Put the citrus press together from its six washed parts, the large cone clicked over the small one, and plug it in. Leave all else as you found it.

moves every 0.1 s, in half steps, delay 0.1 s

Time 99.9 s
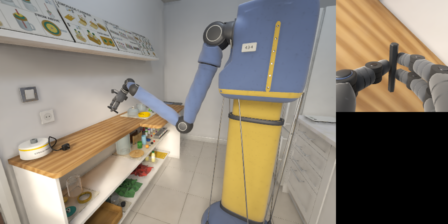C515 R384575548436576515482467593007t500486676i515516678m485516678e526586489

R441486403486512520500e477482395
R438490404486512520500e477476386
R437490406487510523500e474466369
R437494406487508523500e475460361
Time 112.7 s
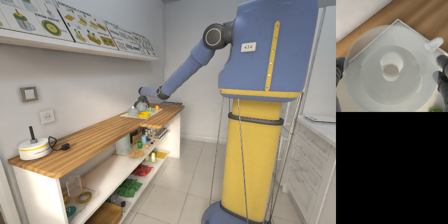C515 R418608720479577561594500533143t500417677i515582678m485582678e492543567

Rt500502500i500496500m500496500
Rt500502500i500495500m500495500
Rt500503500i500495500m500495500
Ri500495500m500495500
Rt500503500i500495500m500496500
Rt500503500i500495500m500495500
Rt500503500i500495500m500495500
Rt500501500i500499500m500501500
Rt500505501i500496501m500497501
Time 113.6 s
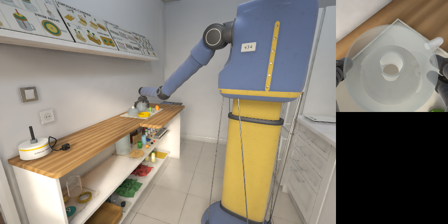C515 R418608720479577560594500533128t500422677i515573678m485574678e492543567

Rt500512503i500492502m500492502
Rt500517503i500487502m500487502
hold
Rt500516502i500486501m500486501
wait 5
R503494497
hold
hold
hold
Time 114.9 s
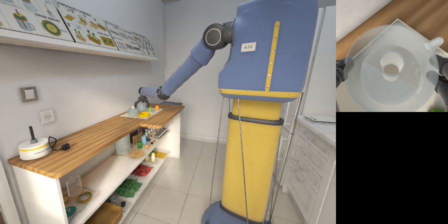C515 R418608720479577560594500533126t500424677i515572678m485573678e492543567

R503468497
R502440496
R499424493
R498424486
R494430471
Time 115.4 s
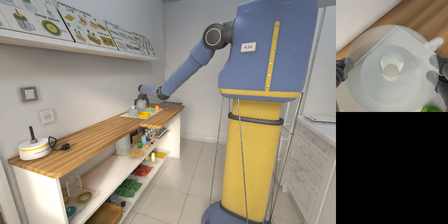C515 R418597719478577561594501533126t500424677i515572678m485573678e491543565

R484442453e495508487
R472460426501492498500
R463472402501482498500
R455480381500480500500
